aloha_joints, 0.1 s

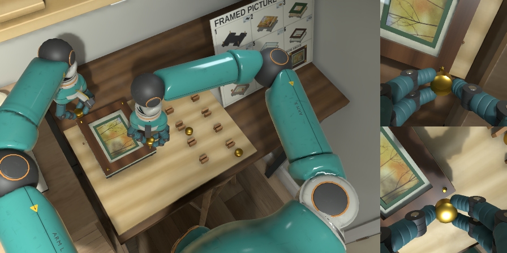R joints 110 49 -70 105 95 -93 -157, 459 -53 917, 0 0 -100, -52 -85 0, 14, tips 0 -15 144, 12 15 146, -12 16 146. L joints 128 34 -107 54 -60 78 148, 635 76 916, 0 1 -100, -31 95 1, 14, tips 0 16 144, 12 -16 146, -12 -14 146. Torso joints 407. Base. Camera 107 139 1728, 36 -33 -87, -54 -83 10
[2.228, 0.600, -1.868, 0.946, -1.041, 1.369, 2.586, 0.11, 0.000, 0.016, 0.144, 0.012, -0.016, 0.146, -0.012, -0.014, 0.146, 1.916, 0.848, -1.230, 1.837, 1.659, -1.616, -2.745, 0.11, 0.000, -0.015, 0.144, 0.012, 0.015, 0.146, -0.012, 0.016, 0.146, 0.407, 0.000, 0.000, 0.000]

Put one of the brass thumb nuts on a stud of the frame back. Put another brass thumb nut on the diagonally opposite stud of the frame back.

[2.228, 0.595, -1.881, 0.918, -1.026, 1.374, 2.709, 0.00, 0.000, 0.001, 0.138, 0.012, -0.003, 0.141, -0.012, -0.003, 0.142, 1.915, 0.851, -1.229, 1.844, 1.653, -1.614, -2.750, 0.00, 0.000, -0.002, 0.138, 0.012, 0.003, 0.141, -0.012, 0.005, 0.142, 0.407, 0.000, 0.000, 0.000]
